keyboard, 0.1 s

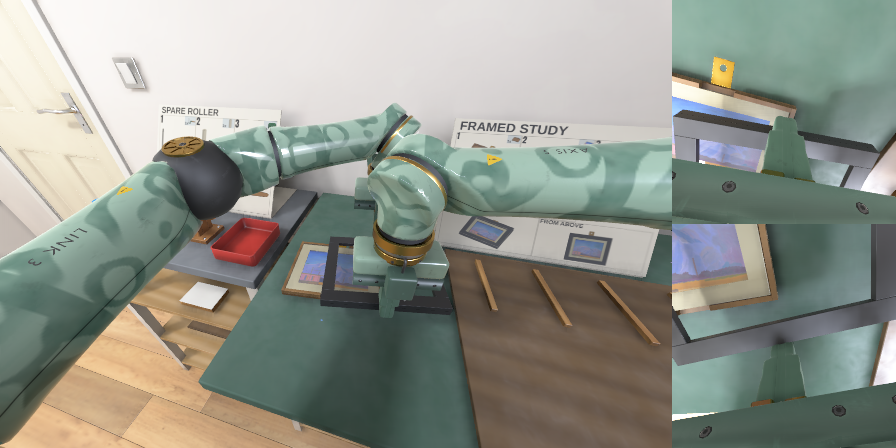R 78 307 207, 0 100 -2, 100 0 -9, 0. L 92 302 391, 0 100 3, 99 0 -10, 0. Base. Camera 368, 0 58 81, 100 0 0

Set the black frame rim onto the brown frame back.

-
